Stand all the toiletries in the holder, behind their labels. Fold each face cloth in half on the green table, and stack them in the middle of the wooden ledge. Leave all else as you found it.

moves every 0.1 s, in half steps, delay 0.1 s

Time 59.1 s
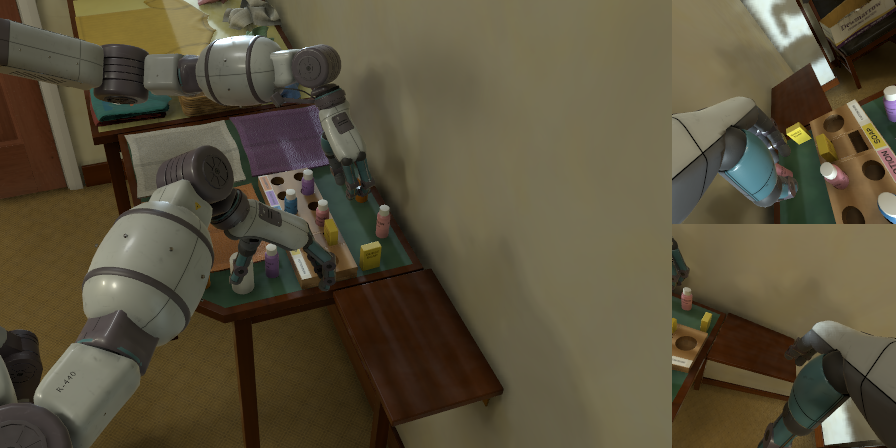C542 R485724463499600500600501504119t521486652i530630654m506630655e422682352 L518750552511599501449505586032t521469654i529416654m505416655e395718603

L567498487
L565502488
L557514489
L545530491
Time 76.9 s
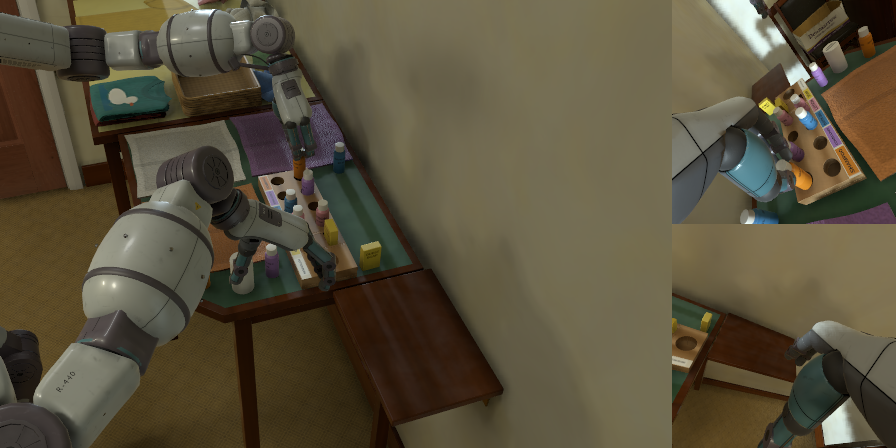C542 R485724463499600500600501504119t521486652i530630654m506630655e422682352 L487754589512599500461505592014t522460653i530424654m505426655e365720628

L500506502t500497499
L500510500i500501500
L500514500
L500514500t500497499i500501500
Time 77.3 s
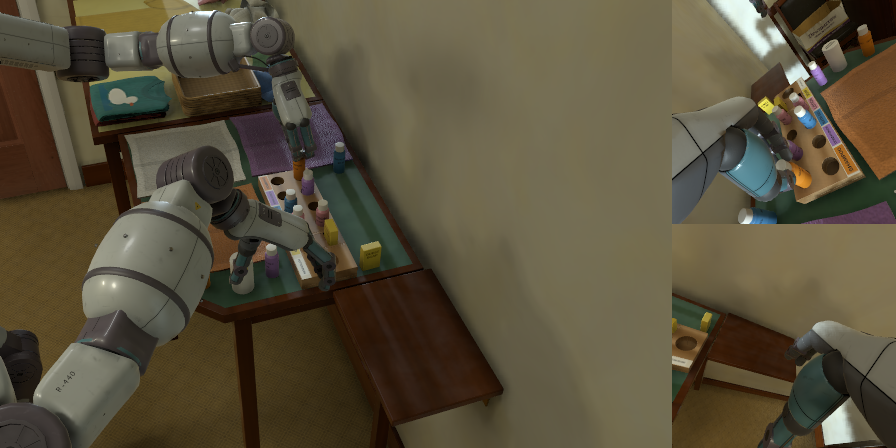C542 R485724463499600500600501504119t521486652i530630654m506630655e422682352 L487756589512599500461505592013t522459653i530425654m505426655e365721627

L500514500
L500516500
L500514500
L500512500
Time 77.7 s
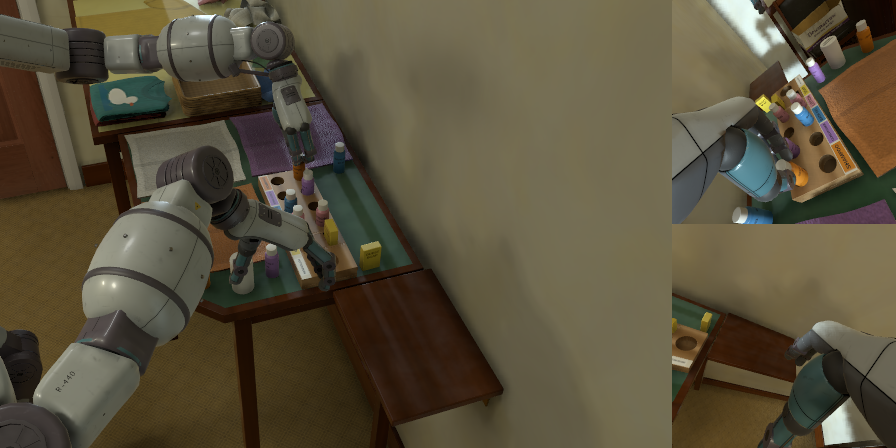C542 R485724463499600500600501504119t521486652i530630654m506630655e422682352 L487759589512599500461505592013t522459653i530425654m505426655e365721627

L500508500
Lt499497500
hold
L500500500
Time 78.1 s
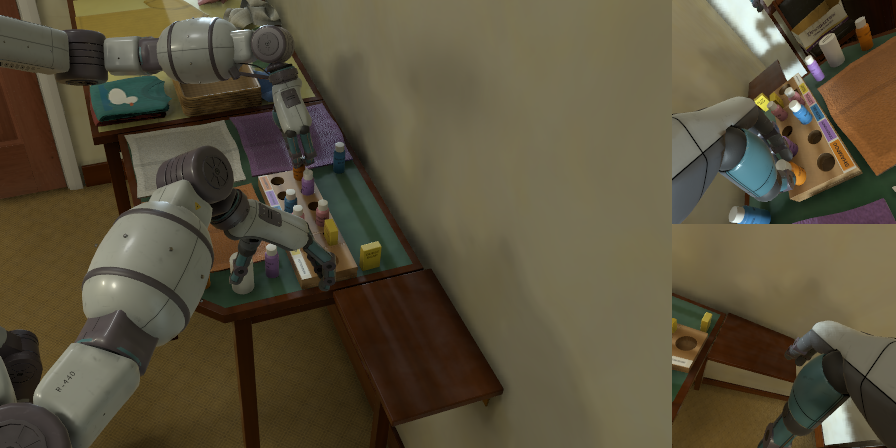C542 R485724463499600500600501504119t521486652i530630654m506630655e422682352 L487760589512599500461505592013t521459653i530425654m505426655e365722626

hold
Lt500498499
Li500500501
Lt500499500i500500501m500501500
Lt500500501i500500499m500500501
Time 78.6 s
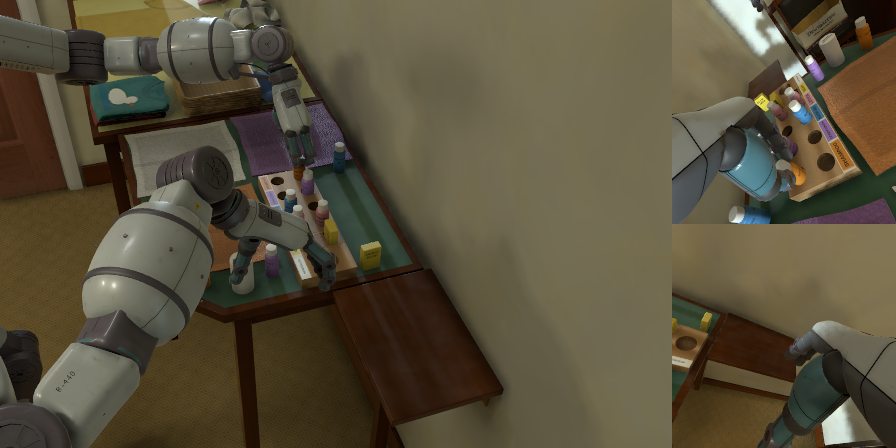C542 R485724463499600500600501504119t521486652i530630654m506630655e422682352 L487760589512599500461505592013t521459653i530425655m505426655e365722626

Li500500499m500499500
Lt500501500i500499500
Li500498500m500499499
Lt500502499i500498500m500498499
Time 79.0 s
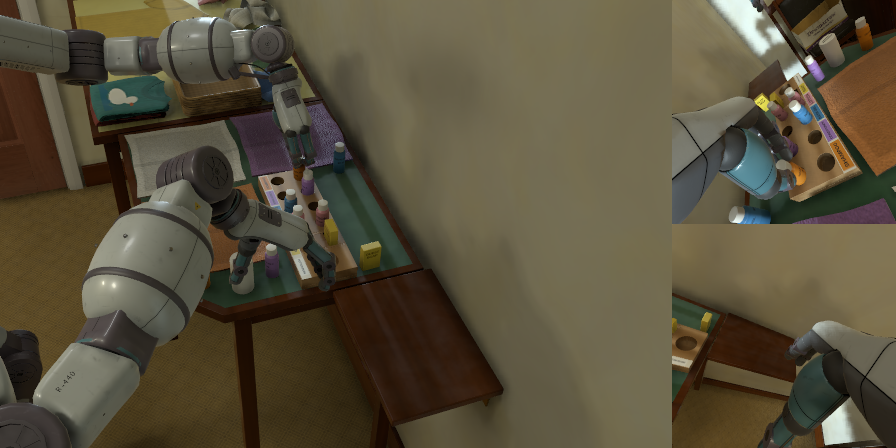C542 R485724463499600500600501504119t521486652i530630654m506630655e422682352 L487760589512599500461505592016t521460654i530424655m505425655e365722626

Lt500505500i500495500m500495500
Lt500505500m500494500
hold
hold
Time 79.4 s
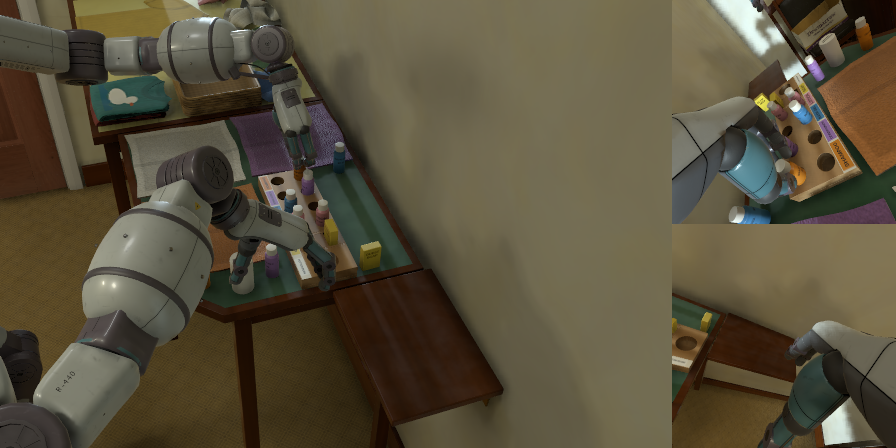C542 R485724463499600500600501504119t521486652i530630654m506630655e422682352 L487760589512599500461505592025t521465654i530420654m505420654e365722626

hold
Lm501500500
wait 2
L500496500t500503500i500497500m500497500
L500490500
L500482500i500497500
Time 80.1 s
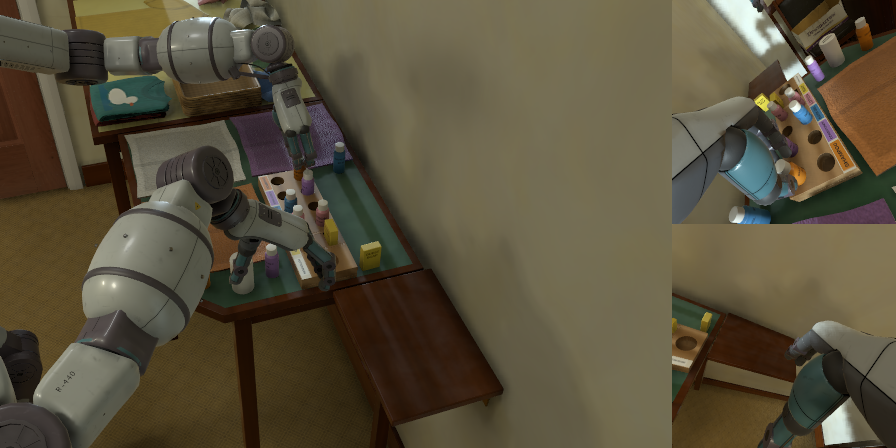C542 R485724463499600500600501504119t521486652i530630654m506630655e422682352 L487759589512599500461505592030t521468653i530417655m506416654e365722627

L500474500
L502464502
L509458504
L523466514500496500500
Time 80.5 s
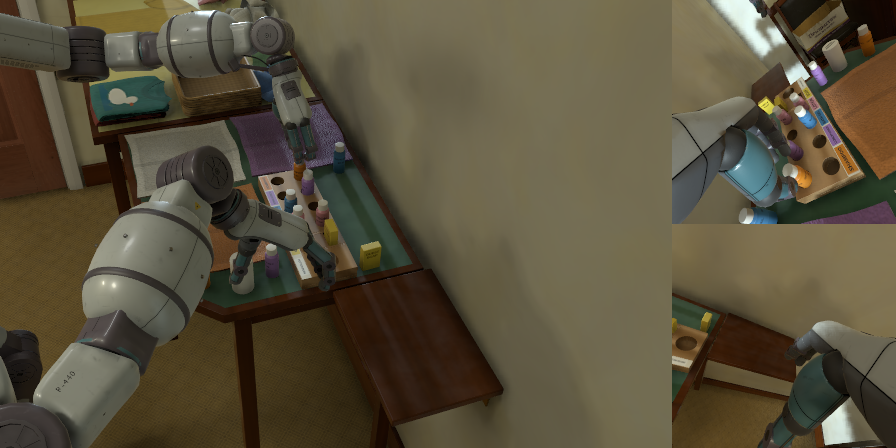C542 R485724463499600500600501504119t521486652i530630654m506630655e422682352 L488753589512599500461505592032t521468653i530416655m506416654e366719628

L537476521500494500500
L546490528500492500500
L551494531500492500500
L549502533500490500500
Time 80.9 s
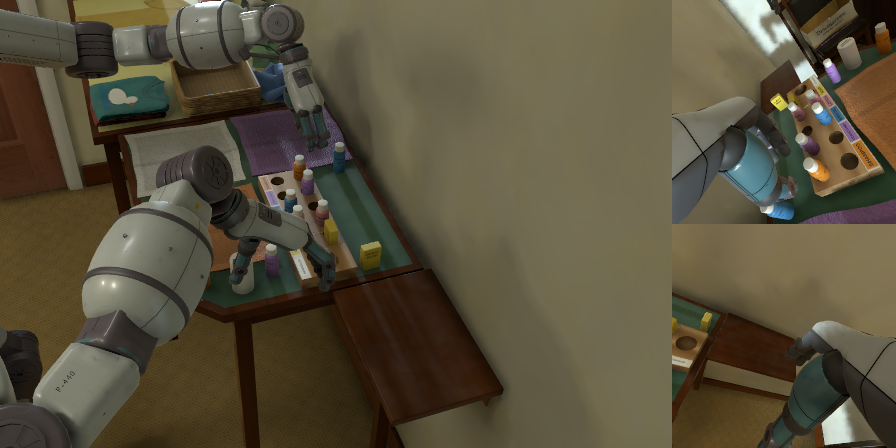C542 R485724463499600500600501504119t521486652i530630654m506630655e422682352 L495750594512599500457505590032t521468653i530416655m506416654e371717626

L549500531500490500500
L548500529502492500500
L549500531502492500500
L544516526502492498500
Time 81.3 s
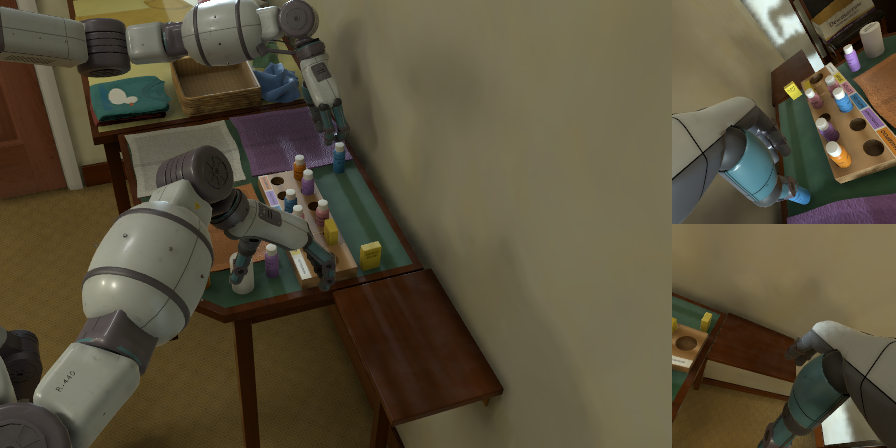C542 R485724463499600500600501504119t521486652i530630654m506630655e422682352 L505750600511599500452505588032t521468653i530416655m506416654e379714623

L535532524502494498500
L519544513
L507542507502498500500
L500540500e495510497
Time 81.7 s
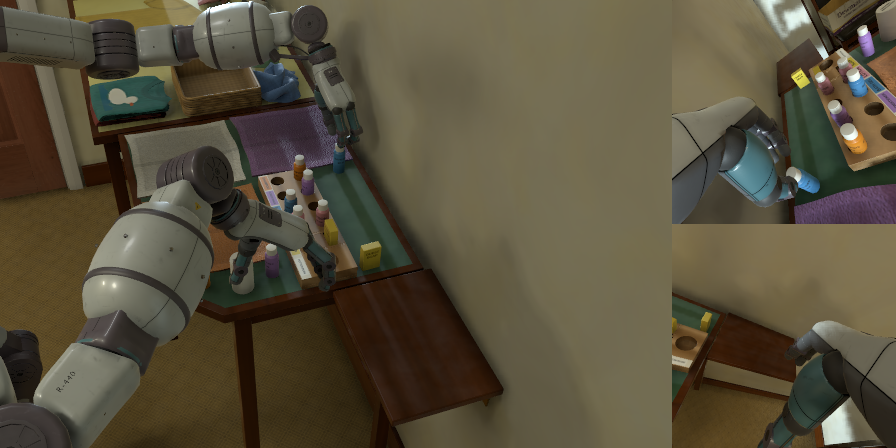C542 R485724463499600500600501504119t521486652i530630654m506630655e422682352 L511756604512599501449505586032t521468653i530416655m506416654e384712619

L500532498e496508499
L500522500e496506499
L500514500
L500508500
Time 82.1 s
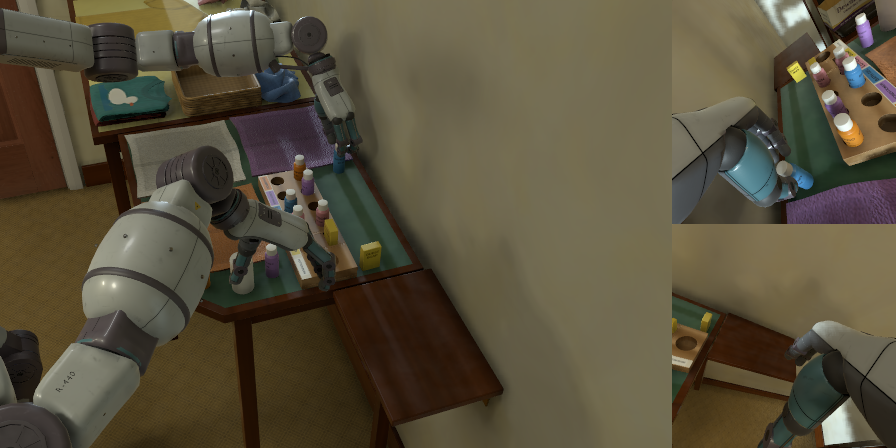C542 R485724463499600500600501504119t521486652i530630654m506630655e422682352 L511762604512599502449505586032t521468653i530416655m506416654e384714619

hold
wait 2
Lt500495500i500503500m500503500
Lt500493500i500505500m500505500
hold
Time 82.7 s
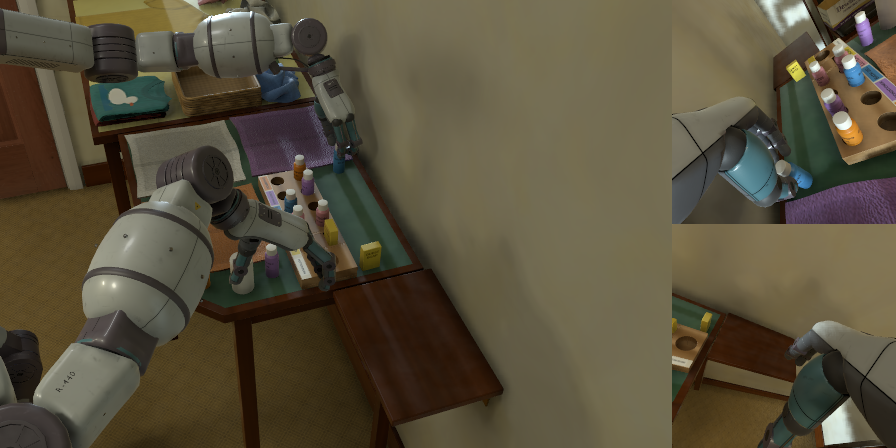C542 R485724463499600500600501504119t521486652i530630654m506630655e422682352 L511762604512599502449505586031t521468653i530416655m506416654e384714618

Lt500495500i500505500m500505500
Lt500497500i500505500m500505500
Lt500497499i500502500m500501500
Lt500499500i500501500m500501500
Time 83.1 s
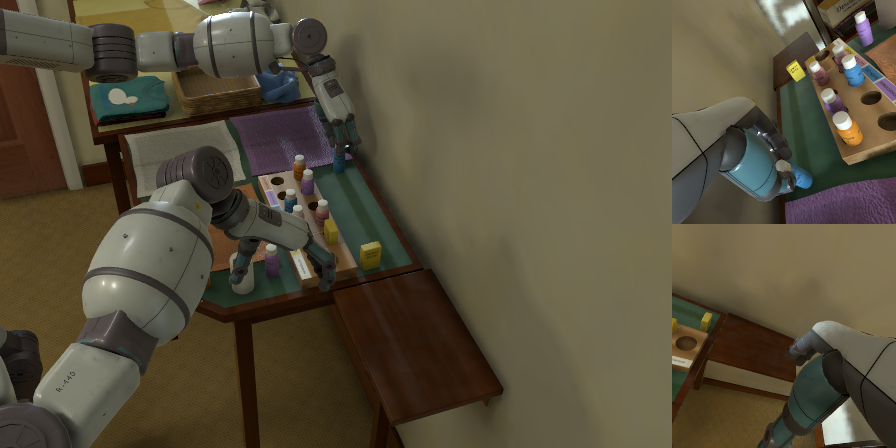C542 R485724463499600500600501504119t521486652i530630654m506630655e422682352 L511762604512599502449505586017t521460654i530424655m506423655e384714619

Lt500498500i500501500
Lt500495499i500504499m500503499
Lt501491498i500506499m500504499
Lt501493498m500503499
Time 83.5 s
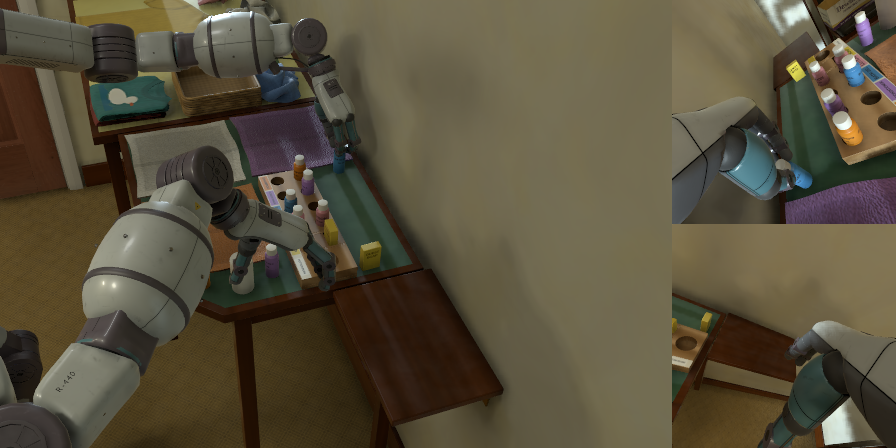C542 R485724463499600500600501504119t521486652i530630654m506630655e422682352 L511762604512599502449505586013t521458653i530425654m506424654e384714619

Lt500495498i500503499
Lt500497499i500502499
Lt500498500i500501500m500501500
Lt500498500
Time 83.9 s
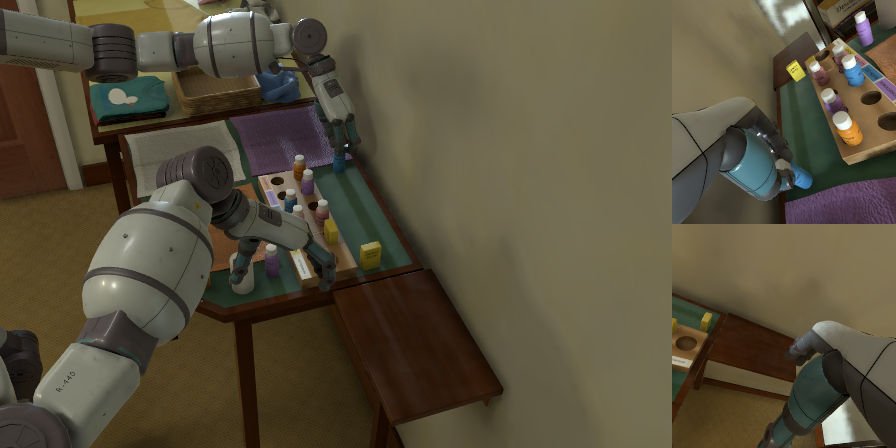C542 R485724463499600500600501504119t521486652i530630654m506630655e422682352 L511762604512599502449505586013t521458653i530426654m506424654e384714619

Lt500498500i499500500
L500496500t500499500
L500492500
L500482500
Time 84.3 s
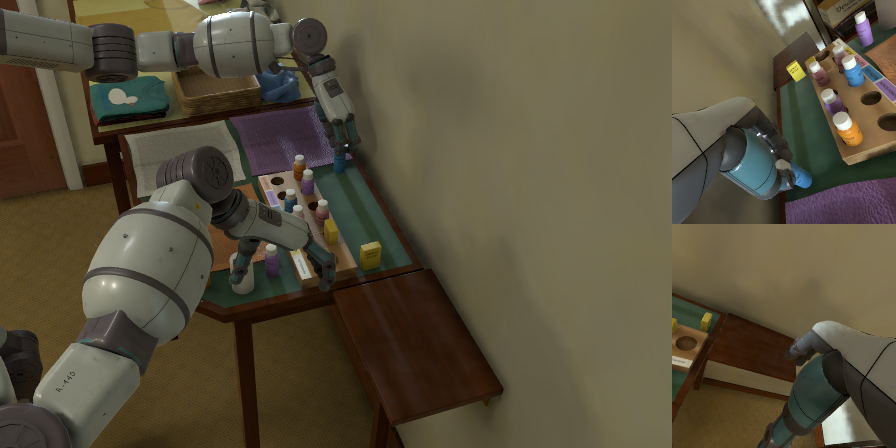C542 R485724463499600500600501504119t521486652i530630654m506630655e422682352 L511762604512599502449505586014t521459654i529425655m506424655e384714619

L500476500
L500466500t500499500
L500460498
L500454488498502500500
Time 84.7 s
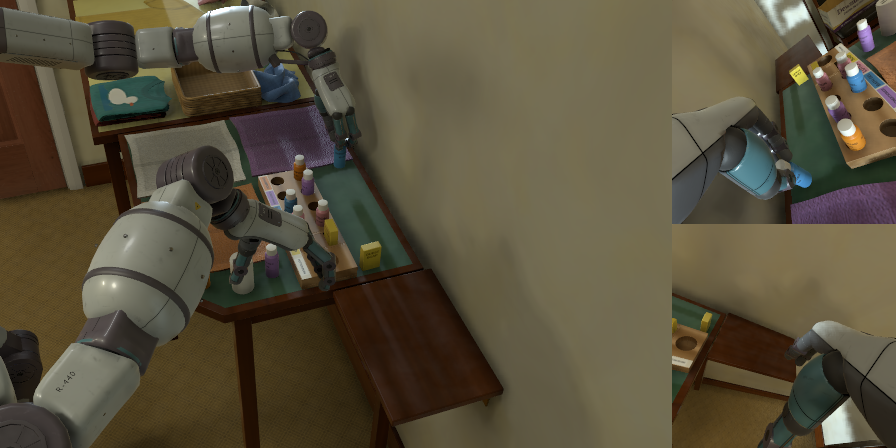C542 R485724463499600500600501504119t521486652i530630654m506630655e422682352 L511756603512599502449505586014t521459654i529425655m506424655e384712620

L499456474t500499499
L501470453500506500500
L501488441500506500500
L501498433498508500500
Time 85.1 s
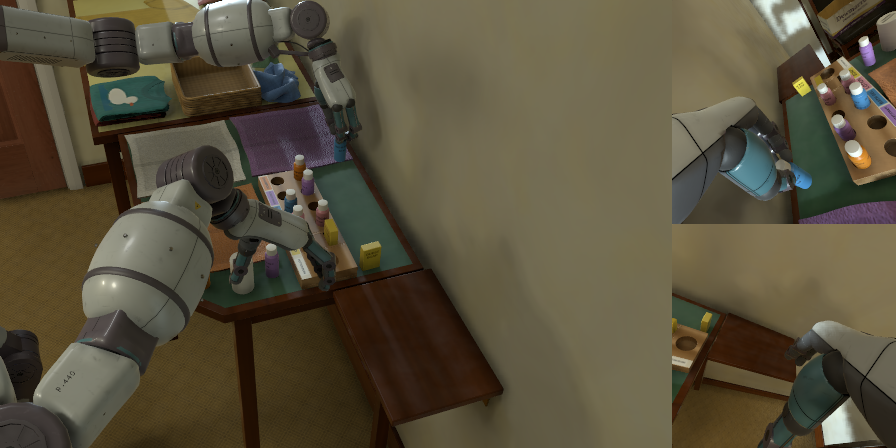C542 R485724463499600500600501504119t521486652i530630654m506630655e422682352 L511749597512599501451505587014t521459653i529425655m506424655e385711620

L501500433498508500500
L501500431500508500500
L499502433500508500500e510506486
L495500432498510500500t500498500
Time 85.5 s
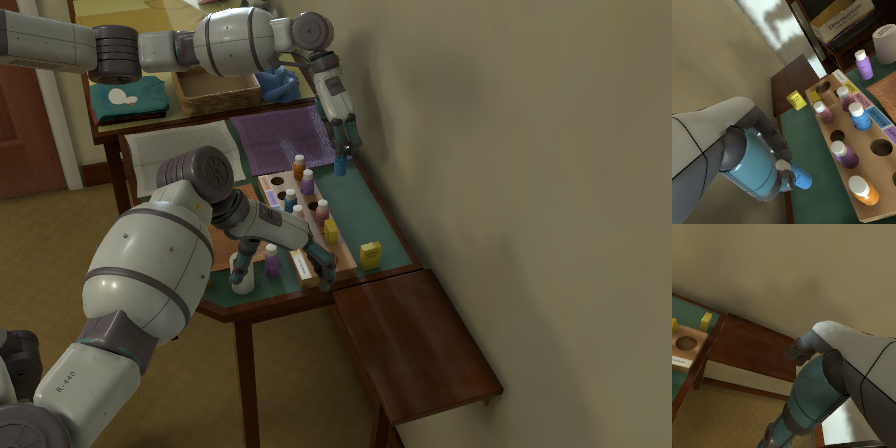C542 R485724463499600500600501504119t521486652i530630654m506630655e422682352 L511750584512599500455505589014t521459653i529425655m506424655e386714616

L492498434498510500500
L482500436
L471502442500504500500t500499500
L457500455
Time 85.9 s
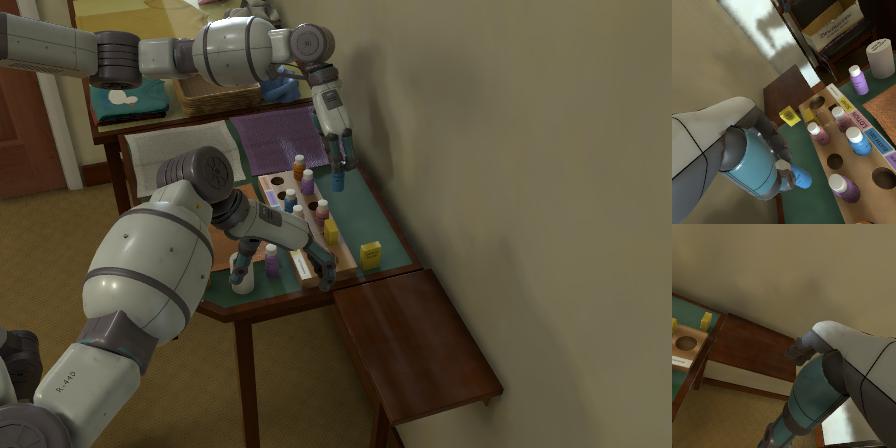C542 R485724463499600500600501504119t521486652i530630654m506630655e422682352 L507750569512599499460505592014t521459653i529425655m506424655e386717614

L451500467
L453502476
L460510481
L473516489
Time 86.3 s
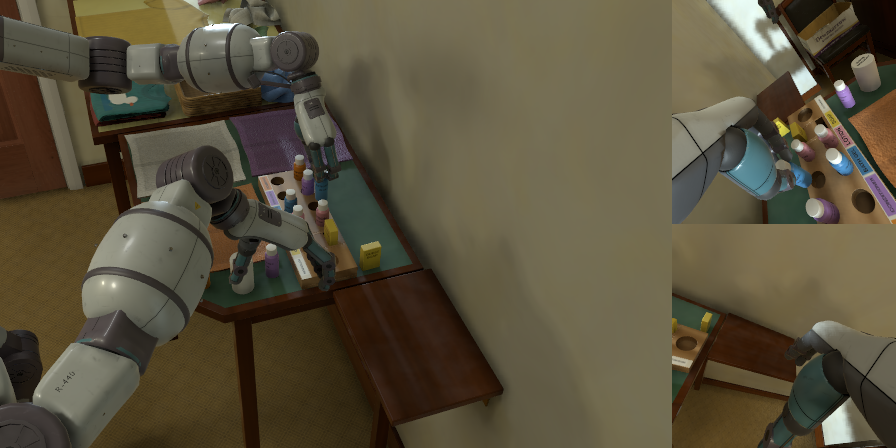C542 R485724463499600500600501504119t521486652i530630654m506630655e422682352 L498750564512599499461505592014t521459654i529425655m506424655e379721616

L487520494
L496518499
L498514500
hold
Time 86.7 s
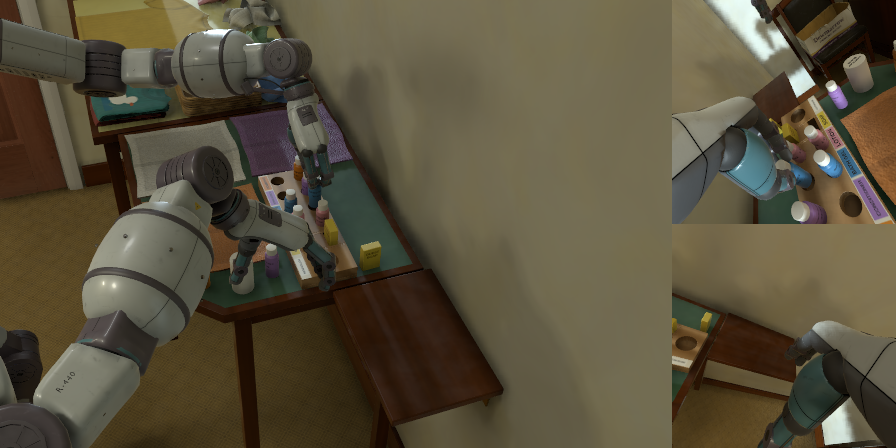C542 R485724463499600500600501504119t521486652i530630654m506630655e422682352 L496753563512599499461506592014t521459654i529425655m506424655e378723617

L500502500
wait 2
L500502500
hold
L500504502
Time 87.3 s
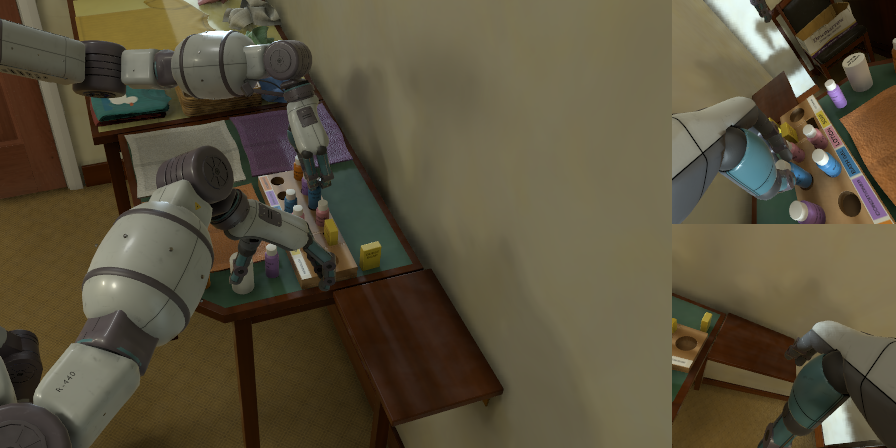C542 R485724463499600500600501504119t521486652i530630654m506630655e422682352 L496754563512599499461506592014t521459654i529425655m506424655e377723616

hold
L500506500
L500508500
L500514500
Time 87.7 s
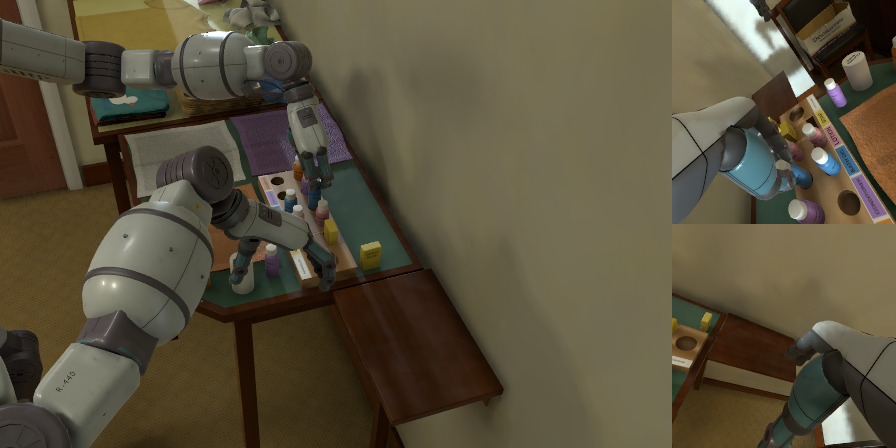C542 R485724463499600500600501504119t521486652i530630654m506630655e422682352 L496755563512599499461506592014t521459654i529425655m506424655e377723616

L502514500
L500516500
L500514500
L500514500
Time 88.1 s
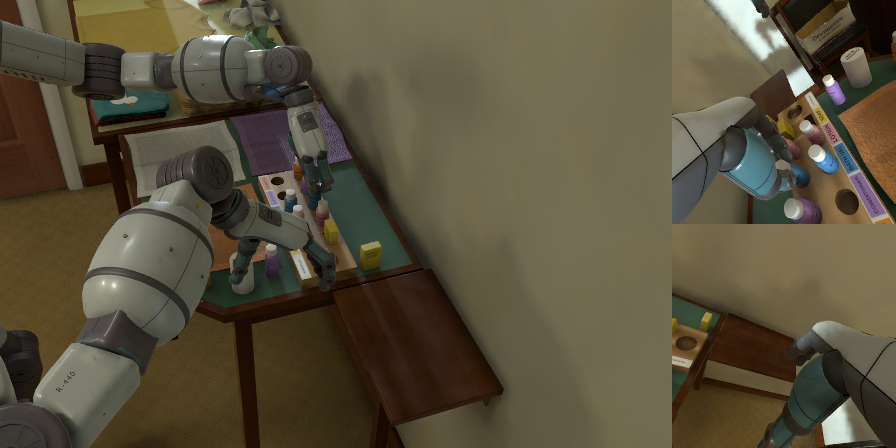C542 R485724463499600500600501504119t521486652i530630654m506630655e422682352 L496758563512599499461506592014t521459654i529425655m506424655e377725616

L500510498
L500508500
L500506500
hold
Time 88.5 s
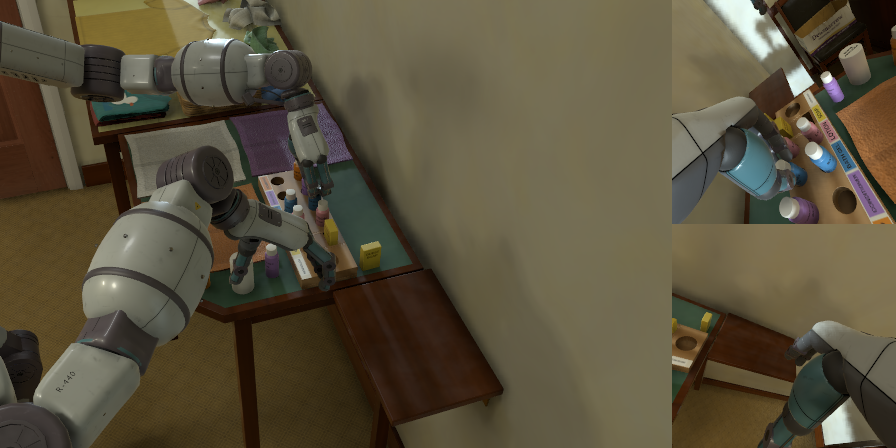C542 R485724463499600500600501504119t521486652i530630654m506630655e422682352 L496760563512599499461506592014t521459654i529425655m506424655e377725615

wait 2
Lm500501500
Lt500499500m500501500
Lt500501500i500499500m500499500
hold
Lt500502500i500498500m500498500
Lt500502500i500498500m500498500
Lt500506500i500495500m500495500
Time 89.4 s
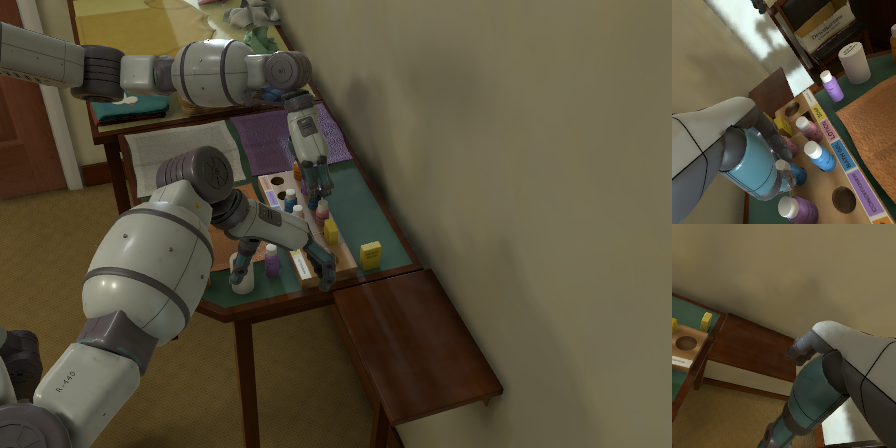C542 R485724463499600500600501504119t521486652i530630654m506630655e422682352 L496760563512599499461506592016t521460654i529424655m506423655e376725615

Lt500506500i500494500m500494500
Lm500496500
Lt500502500
hold
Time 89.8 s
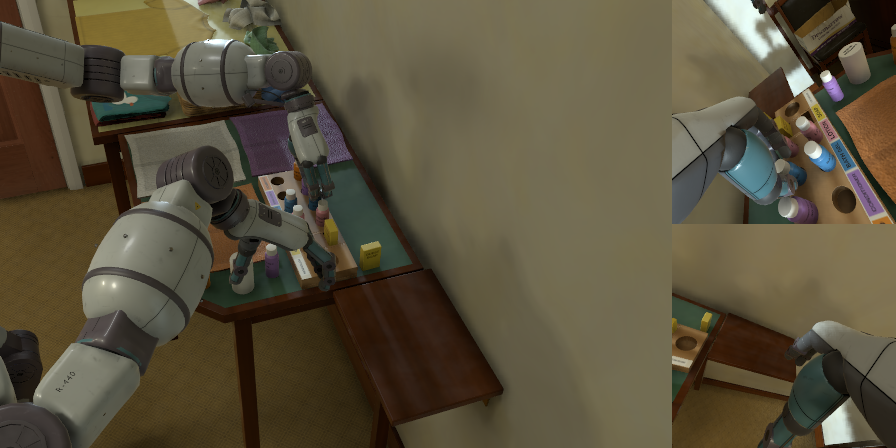C542 R485724463499600500600501504119t521486652i530630654m506630655e422682352 L496760563512599499461506592029t521467654i529418654m506417655e376725615

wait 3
L500496500
L500490500
L500480500
L500474500
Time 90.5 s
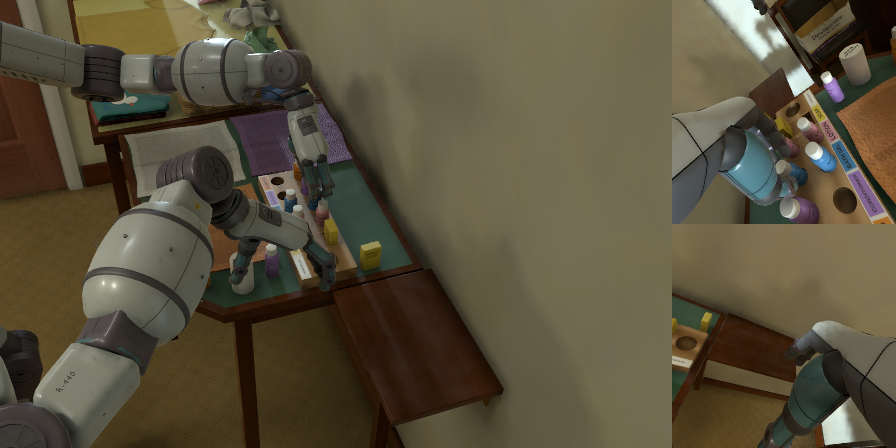C542 R485724463499600500600501504119t521486652i530630654m506630655e422682352 L496759563512599499461506592029t521467654i529418655m506417655e377725615

L500464498
L503458495
L515460481500502502500
L528472466
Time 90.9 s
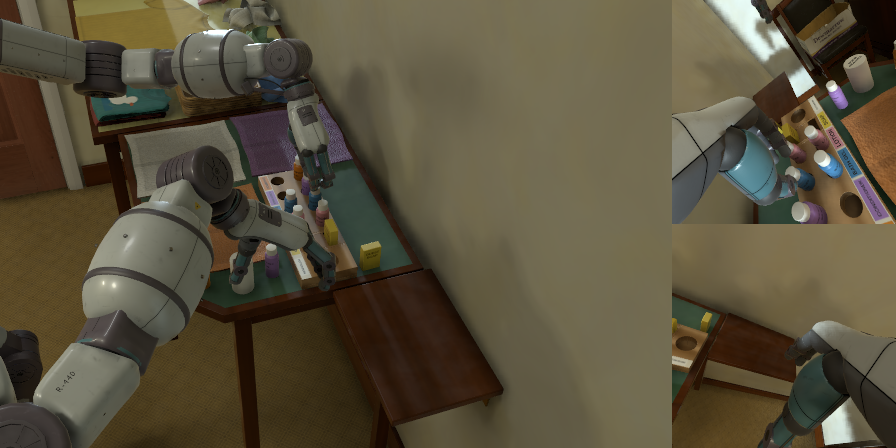C542 R485724463499600500600501504119t521486652i530630654m506630655e422682352 L497752563512599499461506592029t521467654i529418655m506417655e378723616

L540490452499502504500
L543500449e550484464
L542506445499502504500e551484460
L542504445501502504500
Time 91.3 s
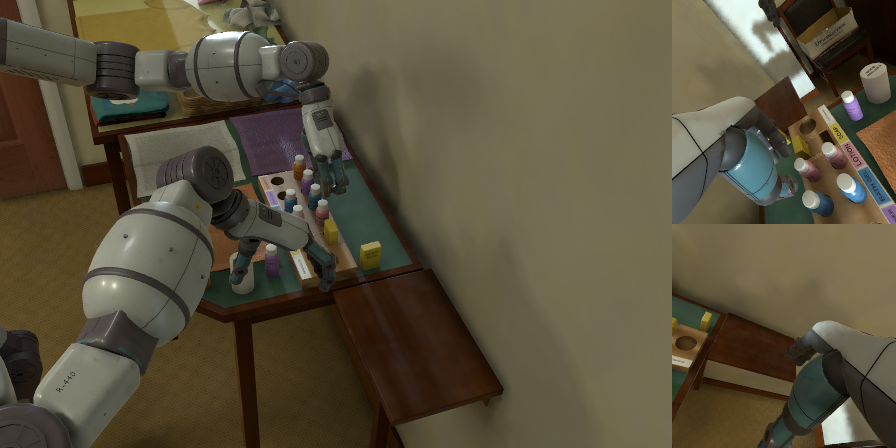C542 R485724463499600500600501504119t521486652i530630654m506630655e422682352 L505750552509600498462505592029t521467654i529418655m506417655e389719609

L540506445501502504500
L542504445501502504500
L543504447
L542506445498502502500
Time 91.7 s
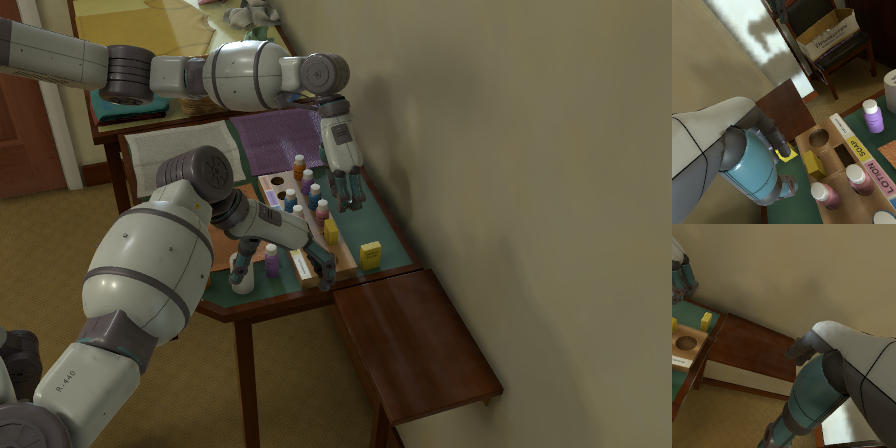C542 R485724463499600500600501504119t521486652i530630654m506630655e422682352 L512751542505600498463504593029t521467654i529418655m506417655e397717601

L543506447498502502500
L543504447499502504500
L543506447
L541512447501500504500
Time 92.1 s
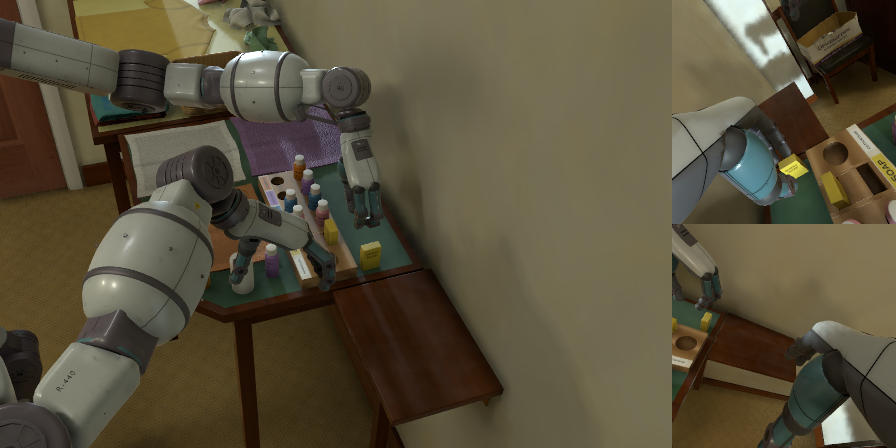C542 R485724463499600500600501504119t521486652i530630654m506630655e422682352 L522752530502600497465504593029t521467654i529418655m506417655e409712587

L531528459
L520542476
L508556490
L502550498
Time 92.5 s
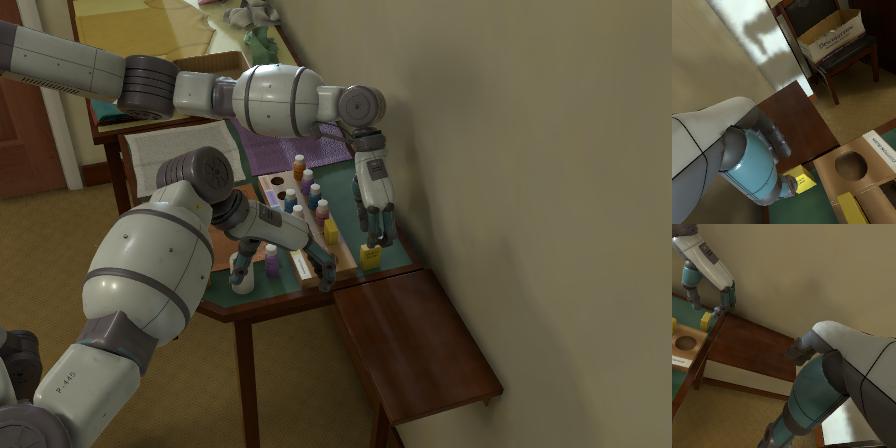C542 R485724463499600500600501504119t521486652i530630654m506630655e422682352 L526758524500600497465503594029t521467654i529418655m506417655e413711580

L500542502
L498532500
L500522500
L500514500
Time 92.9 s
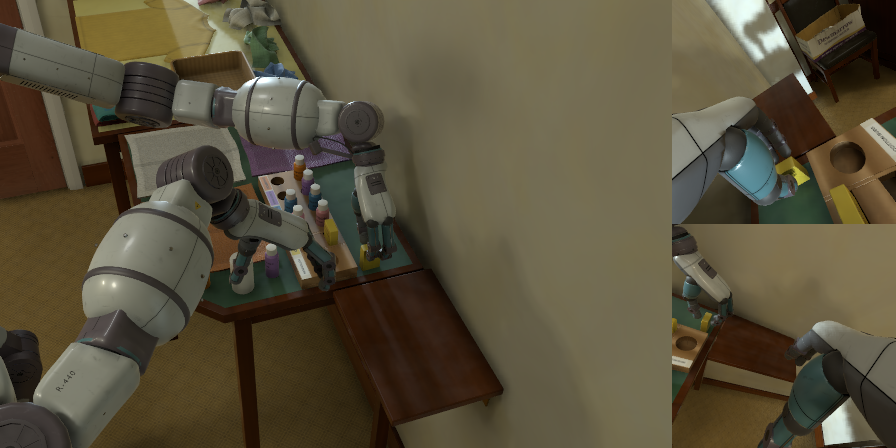C542 R485724463499600500600501504119t521486652i530630654m506630655e422682352 L526767524501600497465503593029t521467654i529418655m506417655e412714577

hold
L500502500
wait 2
Lt501495500i500503500m500504500
Lt501493500i500505500m500506500
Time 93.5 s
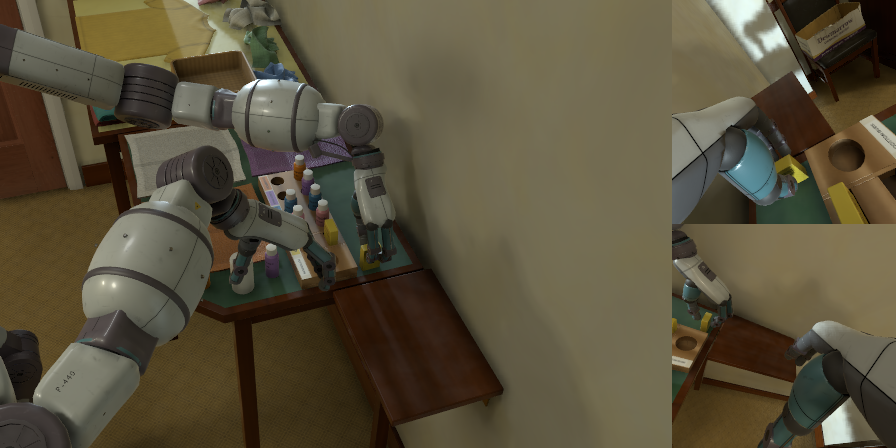C542 R485724463499600500600501504119t521486652i530630654m506630655e422682352 L526768524501600497465503593029t521467654i529418655m506417655e412714577

hold
Lt500495500i500505500m500505500
Lt500498500i500501500m500501500
Lt500494498i500503499m500502499
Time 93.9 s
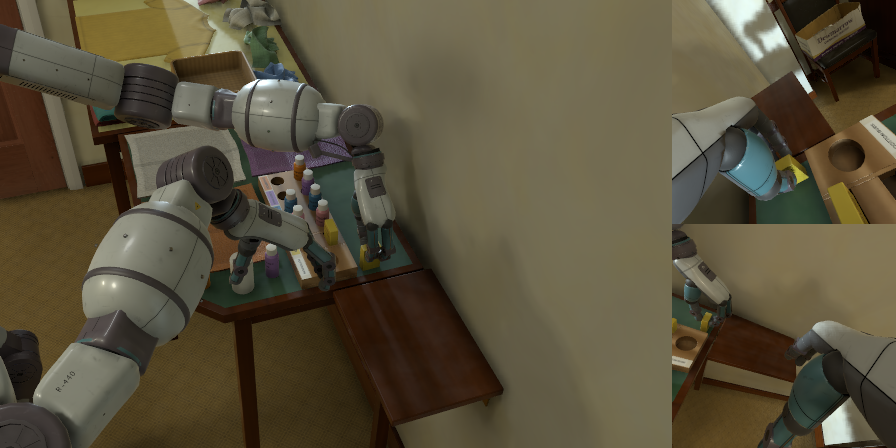C542 R485724463499600500600501504119t521486652i530630654m506630655e422682352 L526768524501600497465503593016t522460654i529423655m506424655e412714577

Lt501490496i500505498m500503498
Lt500490497i500506498
hold
Lt500491498m500503499
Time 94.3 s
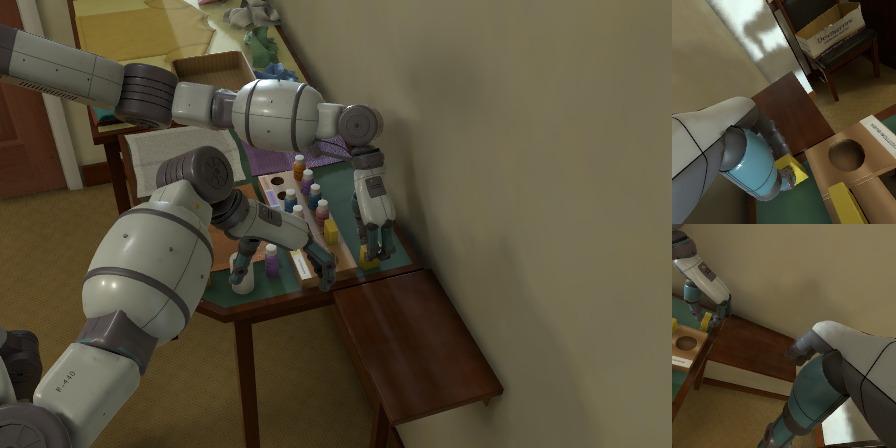C542 R485724463499600500600501504119t521486652i530630654m506630655e422682352 L526768524501600497465503593014t522458653i529424654m506424654e412714577

Lt501490497i500506498m500504499
Li500507498
hold
hold
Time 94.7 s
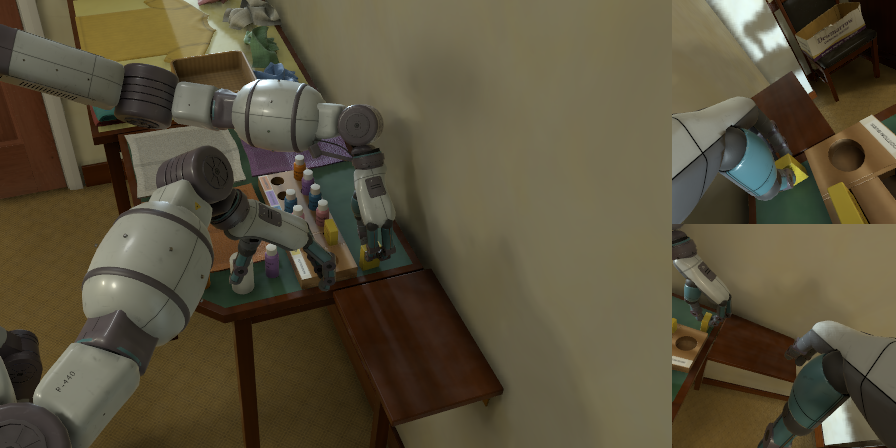C542 R485724463499600500600501504119t521486652i530630654m506630655e422682352 L526768524501600497465503593013t522458653i530424654m505424654e412714577

L500496500
L500490500
L500482500
L500476500
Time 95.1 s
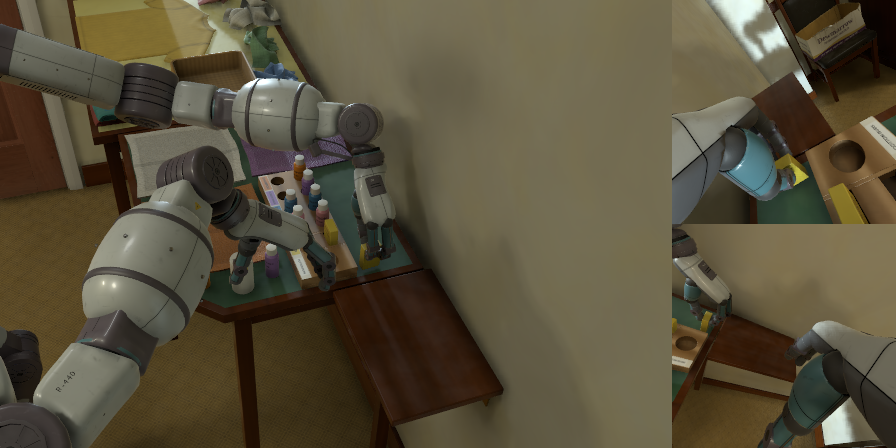C542 R485724463499600500600501504119t521486652i530630654m506630655e422682352 L526766524501600497465503593013t522458653i530424654m505424654e412713577

L500466500
L500456500e505484515
L500446500e507480517
L496444501e503482518
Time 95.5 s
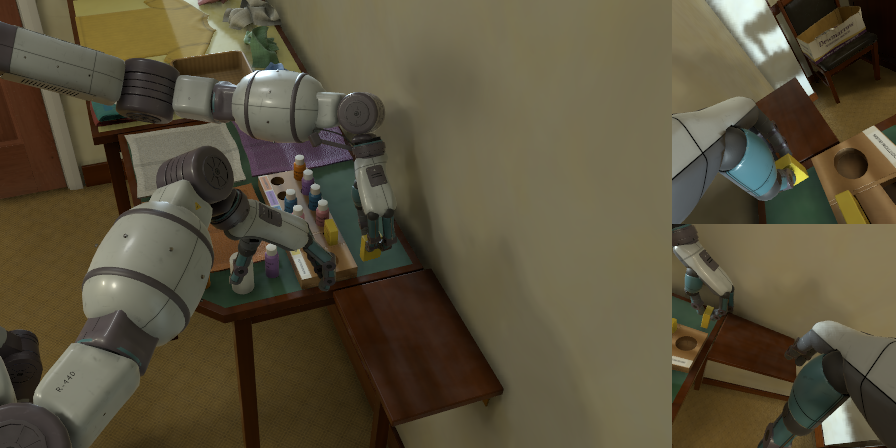C542 R485724463499600500600501504119t521486652i530630654m506630655e422682352 L526758524501600498465503593013t522458653i530424654m505424654e413711580

L488448502498496500500e494494523
L480456504498490500500
L479472506498478500500
L481484506500470500500
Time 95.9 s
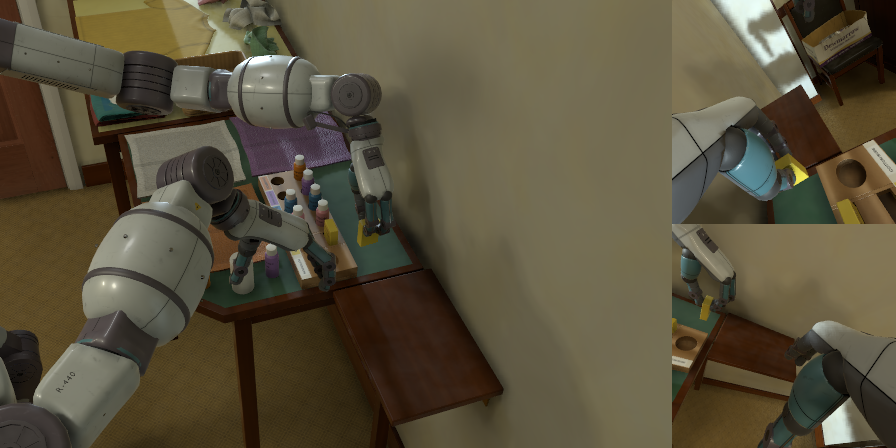C542 R485724463499600500600501504119t521486652i530630654m506630655e422682352 L523749525502600497458503591013t522458653i530424654m505424654e410711585

L480494504500464500500
L478496504500464500500
L474498505498464500500
L472498505498464500500
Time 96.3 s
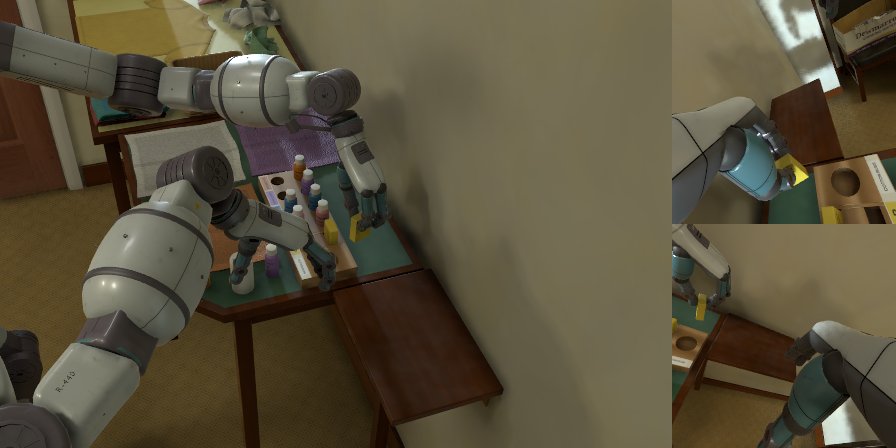C542 R485724463499600500600501504119t521486652i530630654m506630655e422682352 L519748526502600498437503577013t522458653i530424654m505424654e402717592

L472500505500464500500
L472500505500464500500
L472502505500464500500
L472500505500464500500
